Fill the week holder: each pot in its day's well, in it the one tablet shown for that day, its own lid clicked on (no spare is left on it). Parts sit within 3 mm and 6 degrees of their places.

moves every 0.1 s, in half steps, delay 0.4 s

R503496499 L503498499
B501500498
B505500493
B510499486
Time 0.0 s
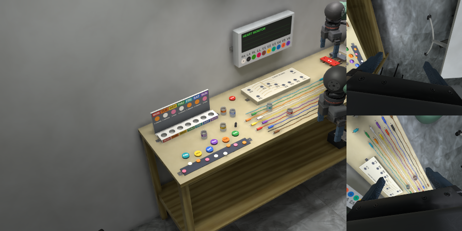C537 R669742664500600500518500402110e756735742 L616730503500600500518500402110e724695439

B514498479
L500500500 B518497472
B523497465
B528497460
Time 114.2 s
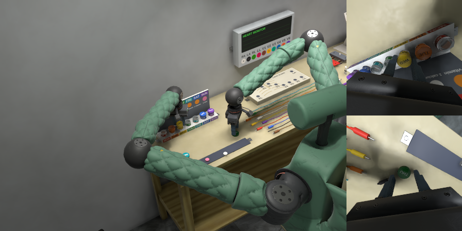C537 R544816613500600500463500407050e651727670 L472810630502599511401500517037e441736502

L499512497
L499522497
L499530497
L497536497e499522513
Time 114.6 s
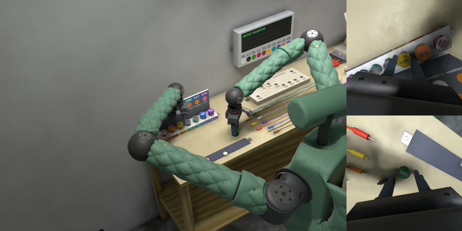C537 R544816613500600500463500407050e651726670 L472811630499600500401499517037e444735508

L499536497
L499530497
L499506497
L500482496
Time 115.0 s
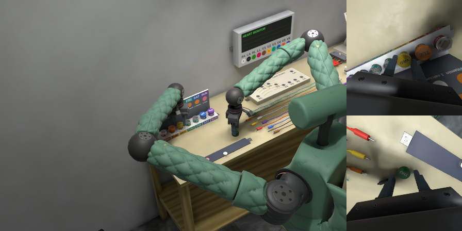C537 R544816613500600500463500407050e651727670 L472811630499600500401499517037e444736508

L500474496
L502474494
L502484494
hold
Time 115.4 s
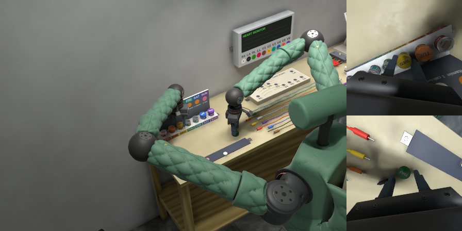C537 R544816613500600500463500407050e651727670 L471812630499600500401499517037e444736508

hold
hold
L501498498
hold
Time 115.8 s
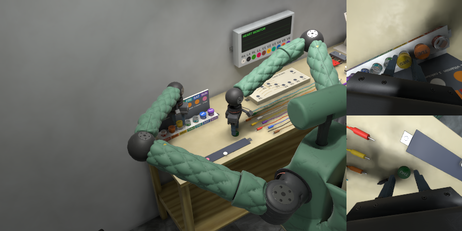C537 R544816613500600500463500407050e651727670 L471809630499600500401499517037e444734507

R501500498 L501498498
R502508496 L501510498
R502516496 L503522499e502516516
R500520496 L501520498
R499520497e484506502 L501506498
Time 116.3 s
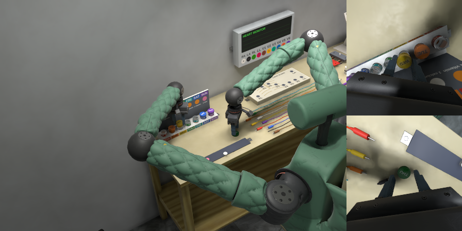C537 R544816613500600500463500407050e651727670 L471809630499600500401499517037e444734507

Re487502501 L501500498501500498500
R499502497
hold
R501498498500500500476 L502500496500500500510
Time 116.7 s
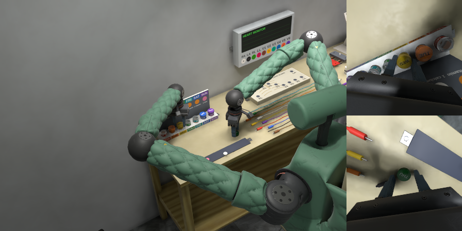C537 R544820613500600500463500407050e650728670 L472812630499600500401499517037e444735508

hold
hold
hold
R501494498 L499492497
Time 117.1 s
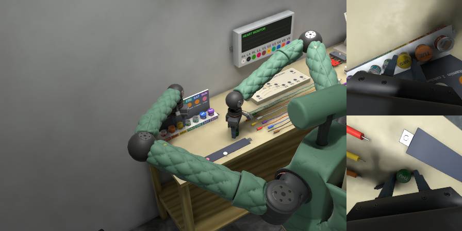C537 R544821613500600500463500407050e649728670 L472812630500600500401500517037e444735508

R499480497 L501474498
R496462498502500501500 L500452494
R481438503503500503500 L503442476
R463424511504500506500 L506448448500500500504e493482465
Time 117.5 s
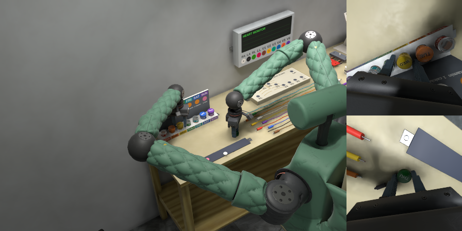C537 R544821613500600500463500407037e650728670 L472813630500600500401500517047e444735508

R435434521505502509500 L507472419e483488441
R412454531504502510500 L508492395500502500500e475498423
R399480537504502512500 L510508385e473508413
R396494538505502513500e430506497 L511510388498502499500e476510415
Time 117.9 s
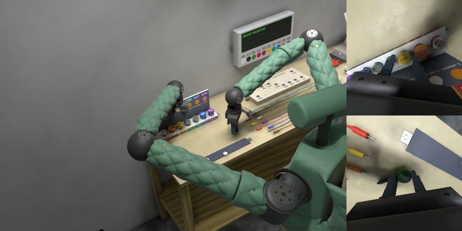C537 R543814613499600500463500407037e651725669 L472805628500600500401500517047e444733505

R397498540507502514500e426508496 L514512387498502499500e478514411
R395496539507502514500e426510496 L516518388500504500500e480518412
R396498538505502513500e426516496 L514532396e482526422
R399498537505502513500e427518494 L511544414e486530440
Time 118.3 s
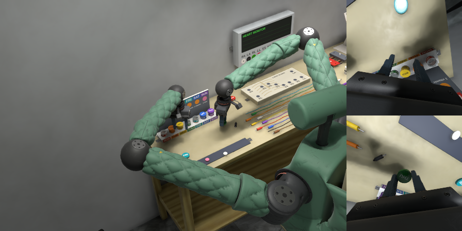C537 R526805619492600503462500408037e643722667 L474803609499600500402499518051e439730488

R402498538505502513500e428520492 L507546445e489530468
R412500535504500510500e432520492 L505538476498502499500e491526494
R432498529503500508500 L505524493e494518509
R458498519 L503512499
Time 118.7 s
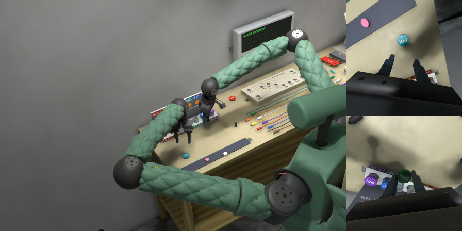C537 R504804627484598507461500408037e629722666 L477807587499600501402499520051e436732469

R481504510
R495510502
R502510501 L503496499
hold
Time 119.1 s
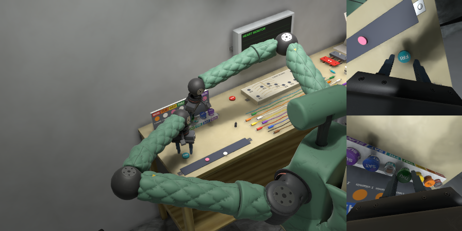C537 R486805634478597510460500408037e617724664 L477816579500600500402500521051e434736463

R503500499
hold
hold
hold
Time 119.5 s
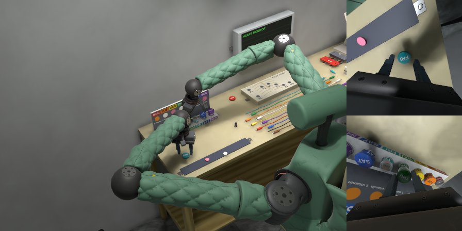C537 R483807635477597510460500408037e615726664 L477816579500600500402500520051e434736463

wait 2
R506496502 L504498502
hold
L504496502
hold
R503498499
hold
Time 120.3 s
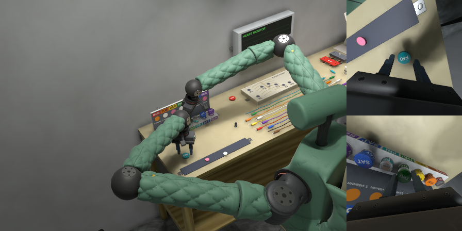C537 R483807636477597510460500408037e615726664 L477816579500600500402500521051e434736464

R503506499
R502512501
R497510501
R494504504
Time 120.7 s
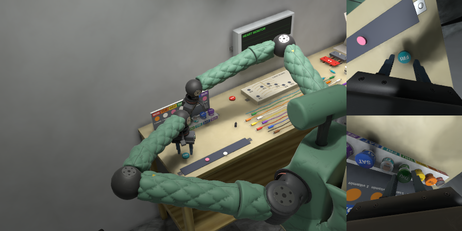C537 R483807636477597510460500408037e615726664 L478816579500600500402500520051e434736464

R495502502496500490500
R499504502490500477500
R503506499485500468500e441520487
R505506498485500468500
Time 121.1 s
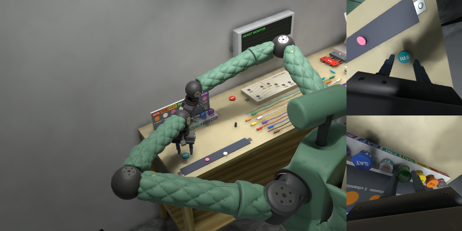C537 R482809636477597510460500408037e614727664 L478816580500600500402500521051e434736464

R504502500491500479500
hold
R504500500
R504500500500500500500
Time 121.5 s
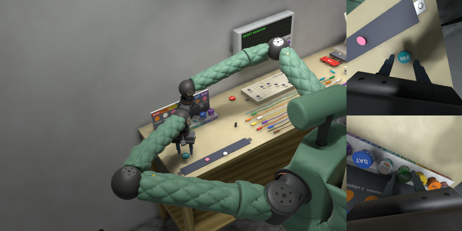C537 R482811636494600503460500408037e608729663 L477816579500600500402500521051e434736464

hold
R504506502
R504516500
R507524499
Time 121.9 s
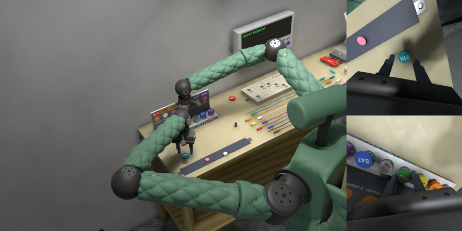C537 R482811636500600500460500408037e604729661 L478816579500600500402500521051e434736464

R504530500
R504532500
R504532500
R504520500e487512499
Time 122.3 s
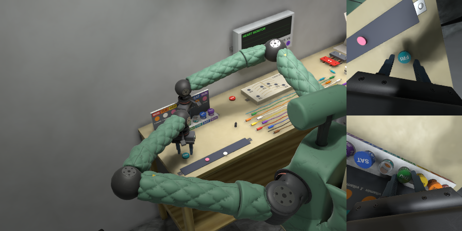C537 R482811636499600500460500408037e604730662 L478816579500600500402500520051e434736464

R504496500
R504482502
R504476500
R504478500
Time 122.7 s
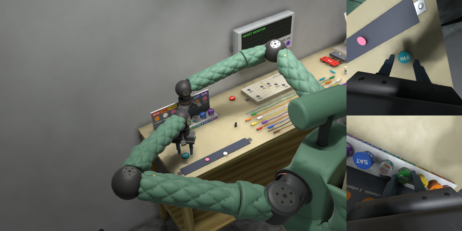C537 R482812636500600500460500408038e604731662 L478816579500600500402500521051e434736464

R504486500
hold
hold
hold
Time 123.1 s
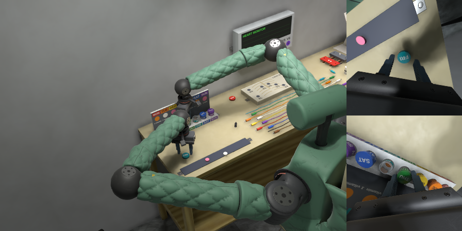C537 R482810636500600500460500408037e604729661 L477816580500600500402500520051e434736464

hold
R503508499 L504508500
R503520499 L504516500
R500518500 L503522499
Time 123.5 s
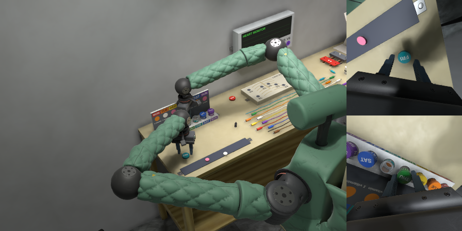C537 R483809636500600500460500408037e605729661 L478816580500600500402500521051e434736464

R502506501 L502520501
R503500499 L503512499
hold
hold
R502500501500500500510 L502496501500500500475
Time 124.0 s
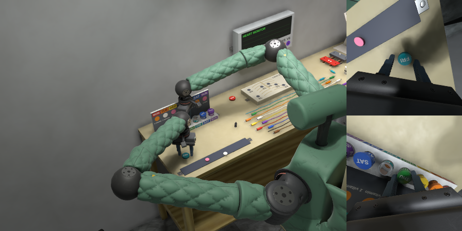C537 R482812636500600500460500408037e604730662 L478819579500600500402500520051e433738464

hold
hold
hold
R504492500 L503496499
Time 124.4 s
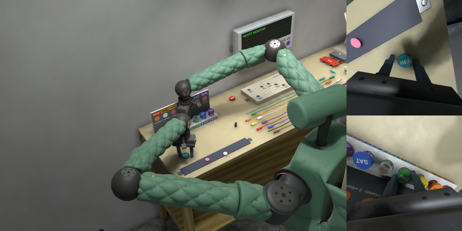C537 R482812636500600500460500408037e604730662 L478821579500600500402500521051e433739465

R504474500e491494494 L503484499
R507454499e497484492 L503466503502498501500
R527444498 L507442516504498500500e506482511
R554450500500502500504 L511426531507500499500e510472519
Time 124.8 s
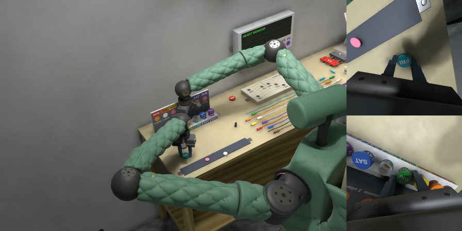C537 R482812636500600500460500408047e604731662 L478821579500600500402500521037e433739465

R587470505 L520430558508500497500
R607494509 L525452581510498497500
R614506518e593510527 L525476597512498498500
R611506526e594510523 L526490599513498499500
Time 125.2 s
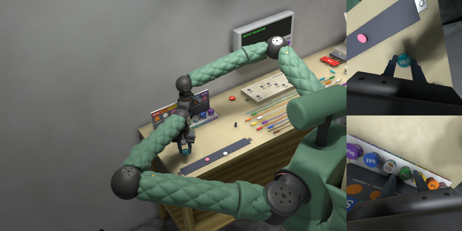C537 R486804636500600500460500408047e607726661 L478813581500600502402500520037e434736464

R607500535500502500500e596514520 L527496597513498499500
R607498544e603518518 L528496600514498497500
R605498549499502497500e598522514 L529496598514498497500
R604496553499502497500e599526512 L526498599514498497500
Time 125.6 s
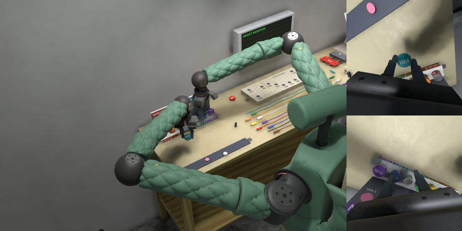C537 R509803639500600500459500409051e631724667 L483805601502600510402500519037e437732479

R601498554e597528507 L525500592512498498500
R597498559500502500500e594530504 L522498584511500500500
R585500571e582530501 L520496568509500499500
R567500584501502498500e560528501 L515496554
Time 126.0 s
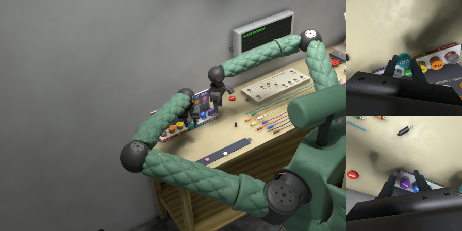C537 R531803650500600500458500409051e654728670 L489805622504598519401500517037e440733495

R542502597501502498500e533528503 L508498538504498500500
R519504603e507522505 L505500524
R503512603502502501500e488520508 L502504512
R496520594e477520510 L502510501
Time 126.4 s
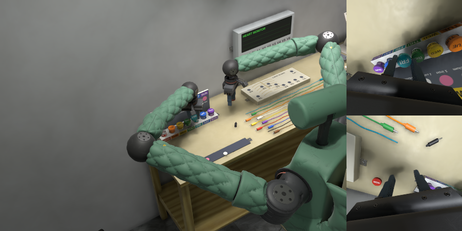C537 R547803663500600500457500410051e671732670 L492805636504597524401500517037e443733505

R495534569e471522512 L502508496
R496542546e469522511
R498536521 L501498498
R500528506
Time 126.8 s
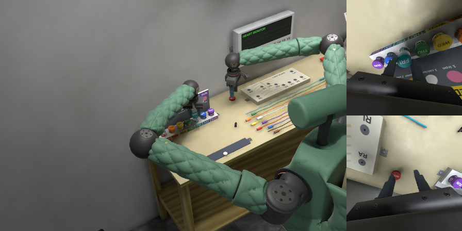C537 R551806684500600500456500410051e677736670 L493806642504597525401500516037e445734510

R498516499
R499506497
hold
hold
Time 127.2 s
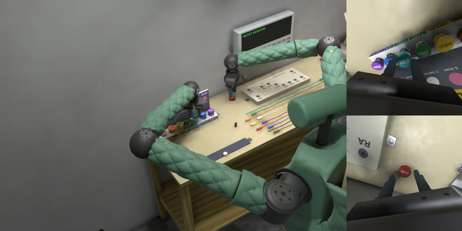C537 R551814693500600500456500410051e675739672 L494807642504597525401500516037e445735511

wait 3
R498496495 L498498495
hold
L498496495
R499496497
hold
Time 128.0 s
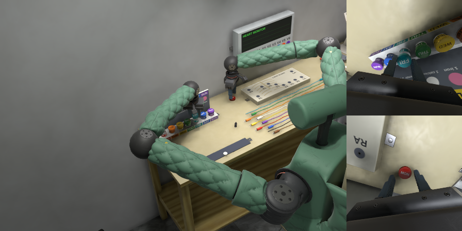C537 R550816693500600500456500410051e674741672 L493807642504597525401500516037e445735511

hold
L501504498
L501512498
L501512503
L501506507
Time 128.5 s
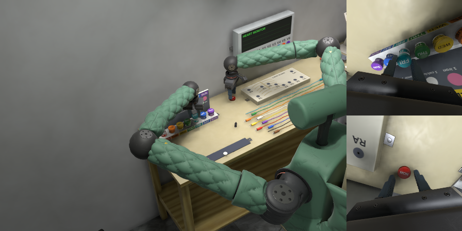C537 R550816693500600500456500410051e674740672 L493807641504597525401500516037e445735510

L502502505491500501500
L502502501477500504500e526496552
L501504498467500506500
R501498498 L501506498465500507500
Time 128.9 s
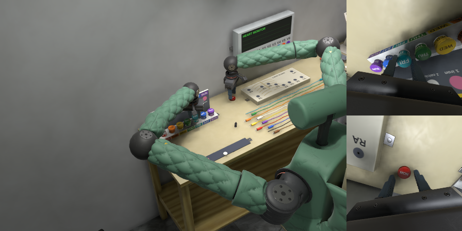C537 R550816693500600500456500410051e674740672 L493809642504597525401500516037e445737512

L500504496474500505500
hold
hold
hold
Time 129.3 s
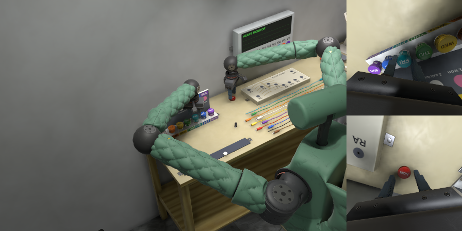C537 R550816693500600500456500410051e674741672 L493811642501600508401500516037e451734522

L500512496
L500522496
L498528495
L498532495e502522516
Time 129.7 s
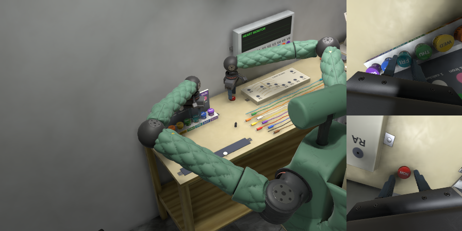C537 R550816693500600500456500410051e674740672 L493811642500600500401500516037e452734524

L498534495
L500530496
L500504496
L500486496
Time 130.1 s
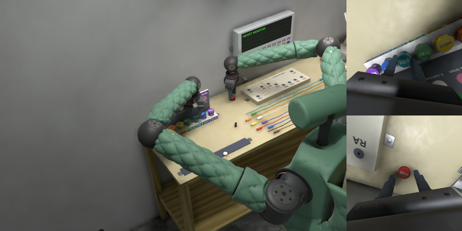C537 R550816693500600500456500410051e674740672 L494811642500600501401499516037e452734524

L500478496
L500476496500500500500
hold
L500492496
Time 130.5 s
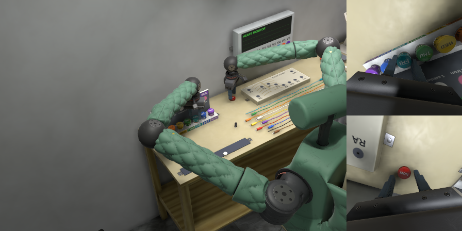C537 R550816693500600500456500410051e673741672 L493812642500600500401500516037e452734524

hold
hold
hold
hold
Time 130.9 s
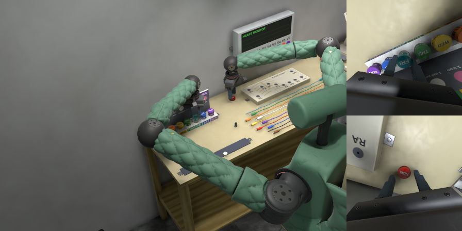C537 R550816693500600500456500410051e674740672 L493809642500600500401500516037e452733523

L501498498
R500506496 L501508498
R500516496 L501520498e504516517
R499522497 L501518498
R501520498
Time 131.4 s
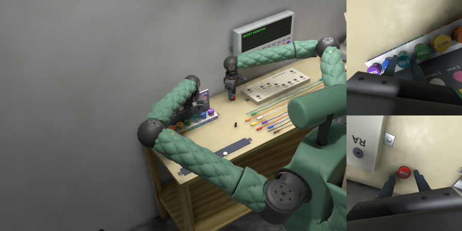C537 R550816693500600500456500410051e674740672 L493809642500600500401500516037e452733523

R501510498
hold
hold
R499496497501502498475 L499500497500500500510
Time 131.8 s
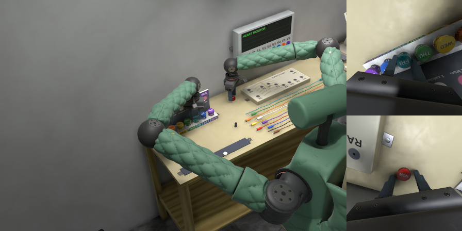C537 R550819693500600500456500410051e673742672 L493812642500600500401500516037e452733524

hold
R501496498500500500500
R502496496
hold
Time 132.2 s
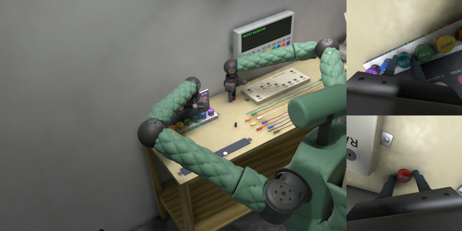C537 R550821693500600500455500411051e673742673 L493812642500600500401500516037e452733524

hold
R499488497 L500486496
R499472497 L501464498
R496448488e490484498 L489448480
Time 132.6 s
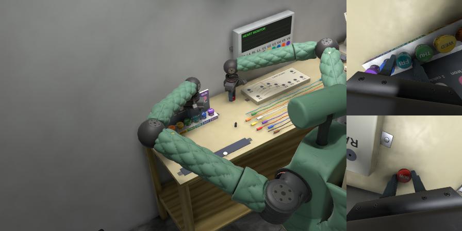C537 R550821693500600500455500411037e673742673 L493812642500600500401500516047e452734524

R492424471501500503500e491472494 L468448450
R485420442503498503500e490472494 L446456422500500500513
R476442415503498503500e484478496 L433468410e463498420
R466470398502500505500e470484501 L423476413e464504418
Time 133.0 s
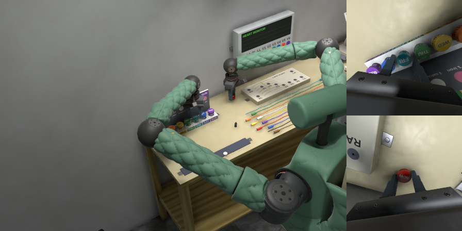C537 R549817692500600500455500411037e673741672 L493807641500600500401500517047e452731522

R456488396502500505500e455486503 L415484422e467510422
R443498406502498505500e438486505 L409490433e470516430
R428500412501498507500e420486504 L401494436e473520433
R414498424501498507500e408486504 L399496440e476520438
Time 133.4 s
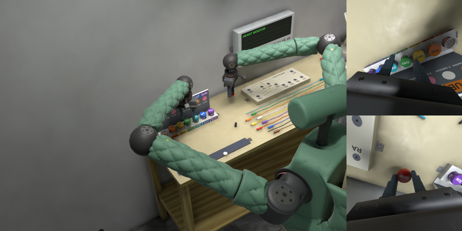C537 R545804677497600502456501410037e672734671 L480800624500600500401500517060e444728503

R407498436501498507500e398488502 L399496441e480522442
R402496443502498505500e393490497 L398496443e482522448
R401496447503500508500e392494495 L400498444e484524450
R400496448503500508500e391496492 L399496446e487522453
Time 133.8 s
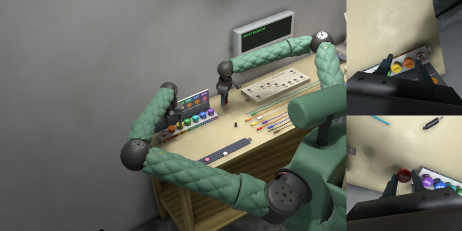C537 R533805661493600504456500410037e664731671 L462799613500600500401500517060e440730490

R398496448503498508500e391498488 L399492446e489520457
R398496448503498508500e388500483 L400488448e491518464
R402496449503498508500e394502480 L405482453e493516474
R400496448503498508500e391506477 L414478461e496512483
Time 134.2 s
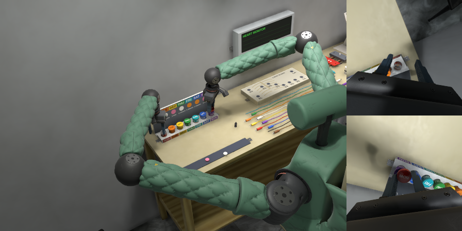C537 R510805648488599506457500410037e639727669 L439799600500600500401500517060e435734473

R402498449503498508500e394510474 L430478469e498510495
R403496452503498508500e395510470 L450478480e500506506
R403496452503500508500e395512466 L467482486e500504511
R407498452502500505500e398516463 L481486492
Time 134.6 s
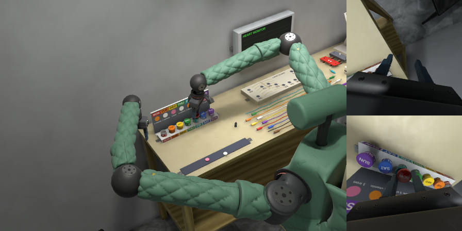C537 R491804638484599507458500409037e623725666 L420797591500600500401500517060e434736465

R411498453502498505500e402516460
R420496459502498505500
R432496466
R450496473500500504500
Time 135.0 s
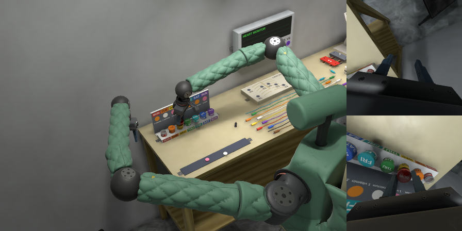C537 R470804628480598509459500409037e603725659 L410793587500600500401500517060e434736462

R466496482
R482500491
R493508495e476514490
R501510498
